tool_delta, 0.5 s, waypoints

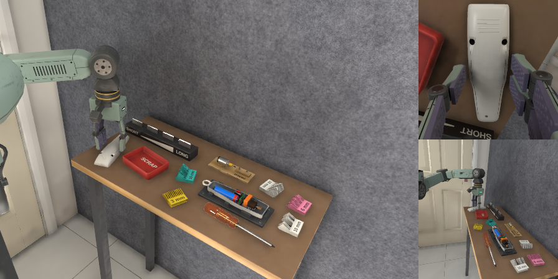R -232 574 824, 1 100 0, -98 0 21, 52. Camera 1406, 5 55 84, 100 -9 0

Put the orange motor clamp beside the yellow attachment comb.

R520425456500500475500
